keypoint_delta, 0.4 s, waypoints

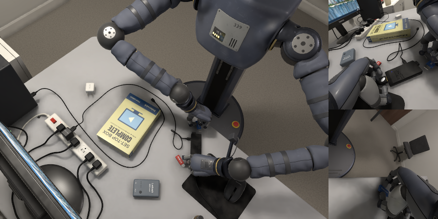R 213 1026 484, 0 95 -32, 99 5 15, 5, tips 16 32 106, 18 60 108, 6 45 63, -10 43 56, -22 41 51. L 195 1026 341, -3 94 35, 100 5 -6, 18, tips 17 -24 106, 17 -70 108, 6 -44 75, -10 -40 66, -21 -39 59. Base. Camera 1028, 6 88 48, 100 -7 0

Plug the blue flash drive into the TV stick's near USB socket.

R500500500505500501495499500t500504497i501493496m500499501r500500500l500500500 L500504500496500499505500499t501496500i500504500m500500500r500500501l500500500 B500500500
